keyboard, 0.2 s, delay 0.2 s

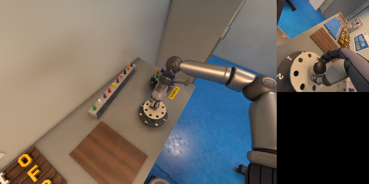R 130 504 323, 1 100 1, -60 1 -80, 37, tips 12 14 105, 20 64 106, 5 65 105, -8 34 55. Base. Camera 630, 6 79 61, 100 -8 0

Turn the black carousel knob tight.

> a1 r1 w1 q18
